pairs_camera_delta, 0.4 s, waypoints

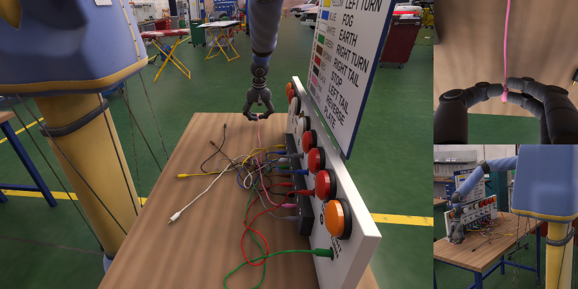R 202 -130 1132, 9 71 70, -99 -2 15, 4, tips 0 -15 158, 15 10 159, -15 13 161. Base. Camera 538, -6 -85 -53

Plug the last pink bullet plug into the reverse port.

position x=+0 y=-5 z=-3 rotation rx=+0.0 ry=+0.4 rz=+0.3 grip=-3 thumb thumb_x=+0 thumb_y=+4 thumb_z=-2 index index_x=+0 index_y=-1 index_z=-1 middle middle_x=+0 middle_y=-4 middle_z=-2 | base forward=+0 left=+0 turn_left=+0.0
